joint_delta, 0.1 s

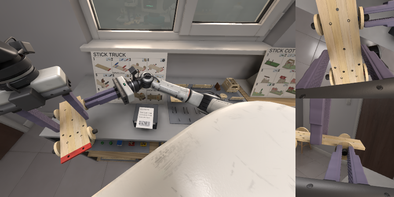R joints 35 37 -41 99 -52 50 -73, 462 17 201, 5 100 -2, 100 -5 1, 13. L joints 104 28 -85 106 -74 97 -103, 398 78 216, -1 -1 -100, -4 -100 2, 71. Torso joints 269. Base. Head -33 49. Camera 136 -43 500, 55 -36 -75, -55 -84 0

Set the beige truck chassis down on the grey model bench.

R499501501499501502499515 L502501499501498502507490 B500500500
